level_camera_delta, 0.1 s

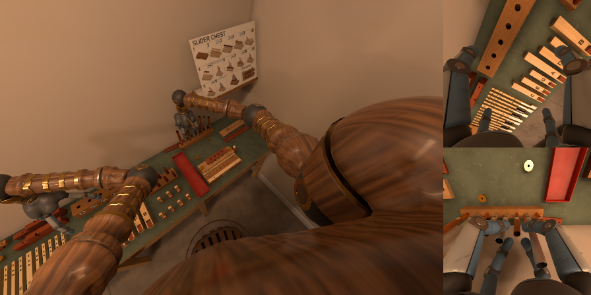R -236 790 673, -5 100 6, -99 -6 13, 41, tips 0 -35 179, 27 0 179, 0 26 179, -26 0 179. L -701 735 150, 0 100 0, 91 0 42, 195, tips 0 110 179, 110 0 179, 0 -110 179, -110 0 179. Base. Head -25 56. Camera 1715, 0 83 55, 100 0 0

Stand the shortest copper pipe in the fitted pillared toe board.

R500519500501500500488t500508500i497500500m500497500r503500500 L500500500 B500500500 E501500
